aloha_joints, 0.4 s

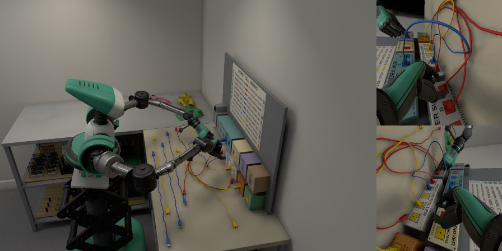R joints 106 53 -90 90 103 -40 -70, 673 -171 155, 69 -4 -72, 5 100 -1, 11, tips 12 28 123, 19 65 127, 6 44 74, -10 41 63, -21 39 59. L joints 104 42 -104 80 115 -26 -83, 702 123 57, 70 0 -72, 0 100 0, 17, tips 15 -25 125, 15 -70 125, 6 -43 74, -10 -40 66, -22 -39 59. Torso joints 190. Base. Camera 248 -1470 1091, 17 86 -48, 98 -19 -1
[1.817, 0.739, -1.813, 1.391, 2.009, -0.445, -1.454, 0.17, 0.015, -0.025, 0.125, 0.015, -0.070, 0.125, 0.006, -0.043, 0.074, -0.010, -0.040, 0.066, -0.022, -0.039, 0.059, 1.855, 0.933, -1.570, 1.565, 1.797, -0.702, -1.229, 0.12, 0.012, 0.028, 0.123, 0.019, 0.065, 0.127, 0.006, 0.044, 0.074, -0.010, 0.041, 0.063, -0.021, 0.039, 0.059, 0.190, 0.000, 0.000, 0.000]

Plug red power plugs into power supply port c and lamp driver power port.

[1.818, 0.739, -1.813, 1.391, 2.009, -0.446, -1.453, 0.17, 0.015, -0.025, 0.125, 0.015, -0.070, 0.125, 0.006, -0.043, 0.073, -0.010, -0.040, 0.066, -0.021, -0.039, 0.059, 1.736, 1.067, -1.569, 1.620, 1.891, -0.625, -1.438, 0.13, 0.013, 0.027, 0.124, 0.017, 0.066, 0.126, 0.006, 0.044, 0.074, -0.010, 0.041, 0.066, -0.022, 0.039, 0.059, 0.190, 0.000, 0.000, 0.001]
